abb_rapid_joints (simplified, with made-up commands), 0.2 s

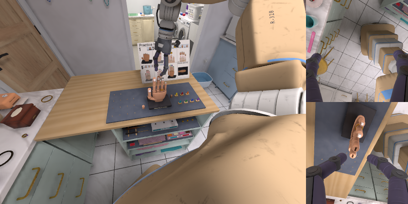R joints 141 41 -136 87 -77 41 -40, 414 -376 256, 3 14 -99, -97 22 0, 36, tips 0 -27 146, 0 26 147. L joints 159 36 -124 113 -84 52 -117, 305 298 336, 0 0 -100, 0 -100 0, 126, tips 0 75 146, 0 -74 147. Torso joints 519. Base. Head -40 48. Camera 80 -52 536, 51 -43 -74, -65 -76 0
T_ROB_R: MoveAbsJ [140.8,41.0,-135.5,86.7,-77.0,41.1,-39.8], v10, fine, tool0;
T_ROB_R: g_MoveTo 35.9;
T_ROB_R: Set_thumb [0.0,-26.5,146.4];
T_ROB_R: Set_index [0.0,25.9,146.6];
T_ROB_L: MoveAbsJ [159.1,36.1,-124.0,112.8,-83.9,51.7,-117.2], v10, fine, tool0;
T_ROB_L: g_MoveTo 126.1;
T_ROB_L: Set_thumb [0.0,74.6,146.0];
T_ROB_L: Set_index [0.0,-74.0,146.6];
Set_torso [518.6];
Set_base [0.0,0.0,0.0];
Set_head [-40.3,47.9];

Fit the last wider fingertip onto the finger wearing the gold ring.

T_ROB_R: MoveAbsJ [144.1,34.6,-141.1,81.4,-78.6,49.9,-60.8], v150, fine, tool0;
T_ROB_L: MoveAbsJ [159.0,36.0,-124.0,112.8,-83.9,51.7,-117.2], v10, fine, tool0;
Set_base [0.0,0.1,0.0];
